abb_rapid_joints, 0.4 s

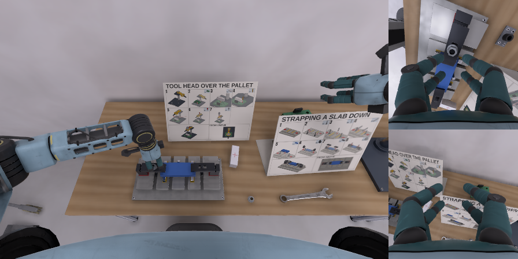R joints -31 65 44 127 73 -64 94, 478 -393 1245, 72 16 -68, 24 -97 3, 34, tips 19 -25 131, 19 25 131, -19 25 131, -19 -25 131. L joints 53 44 -86 105 59 -77 -99, 387 154 949, -3 0 -100, 95 30 -3, 30, tips 18 23 131, 19 -24 131, -19 -23 131, -19 23 131. Torso joints 902. Base. Head 0 57. Camera 123 -1 1588, 54 0 -84, 0 -100 0
T_ROB_R: MoveAbsJ [-30.8,64.7,43.7,126.6,72.5,-63.6,94.4], vmax, fine, tool0;
T_ROB_R: g_MoveTo 34.3;
T_ROB_R: Set_thumb [18.6,-25.4,131.3];
T_ROB_R: Set_index [18.6,25.1,131.1];
T_ROB_R: Set_middle [-18.6,25.1,131.2];
T_ROB_R: Set_ring [-18.6,-25.0,131.3];
T_ROB_L: MoveAbsJ [52.6,43.9,-86.5,105.0,58.9,-76.6,-98.7], vmax, fine, tool0;
T_ROB_L: g_MoveTo 30.3;
T_ROB_L: Set_thumb [18.3,23.0,130.8];
T_ROB_L: Set_index [18.6,-23.5,130.6];
T_ROB_L: Set_middle [-18.6,-22.7,130.7];
T_ROB_L: Set_ring [-18.6,22.9,130.8];
Set_torso [901.8];
Set_base [0.0,0.0,0.0];
Set_head [0.0,57.2];

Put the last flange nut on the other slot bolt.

T_ROB_R: MoveAbsJ [-36.7,58.5,46.0,119.9,88.7,-73.2,53.3], vmax, fine, tool0;
T_ROB_R: Set_thumb [18.6,-26.0,131.3];
T_ROB_R: Set_index [18.6,25.2,131.1];
T_ROB_R: Set_middle [-18.6,25.2,131.1];
T_ROB_R: Set_ring [-18.6,-25.2,131.3];
T_ROB_L: MoveAbsJ [61.6,49.0,-92.0,111.4,55.3,-89.9,-108.5], vmax, fine, tool0;
T_ROB_L: g_MoveTo 30.0;
T_ROB_L: Set_thumb [18.2,22.9,130.9];
T_ROB_L: Set_index [18.6,-23.3,130.5];
T_ROB_L: Set_middle [-18.6,-22.8,130.7];
T_ROB_L: Set_ring [-18.6,22.6,130.6];
Set_base [-0.1,-0.2,0.0];
